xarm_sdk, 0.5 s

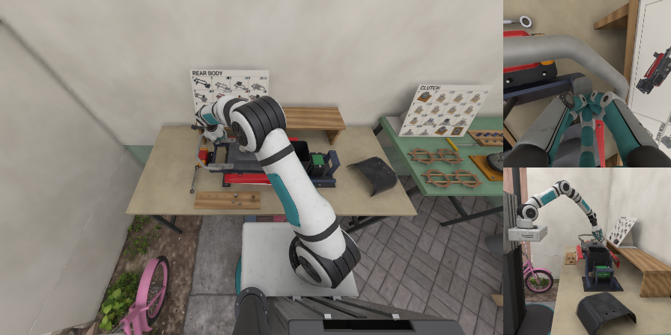R 666 380 200, 37 0 -93, 46 -87 18, 4, tips 0 -7 146, 9 -2 146, 7 9 146, -7 10 144, -8 -4 146. Base. Head 0 57. Camera 10 189 906, 54 0 -84, 0 -100 0
arm.set_servo_cartesian([666.0, 379.9, 200.5, 168.8, -18.9, 31.4])
arm.set_gripper_position(22)
arm.move_thumb(0.0, -7.2, 146.1)
arm.move_index(9.1, -2.4, 146.3)
arm.move_middle(7.1, 9.1, 146.2)
arm.move_ring(-6.6, 9.5, 144.0)
arm.move_little(-7.9, -4.0, 146.3)
base.move(0.0, 0.0, 0.0)
head.move(0.1, 57.0)

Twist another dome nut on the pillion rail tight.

arm.set_servo_cartesian([669.2, 378.2, 195.6, 188.5, -20.4, -23.4])
arm.set_gripper_position(0)
arm.move_thumb(0.0, -2.1, 143.5)
arm.move_index(1.5, -0.6, 142.2)
arm.move_middle(2.2, 3.9, 142.1)
arm.move_ring(-5.3, 7.8, 143.0)
arm.move_little(-0.7, -2.4, 142.9)
base.move(0.1, 0.0, 0.0)
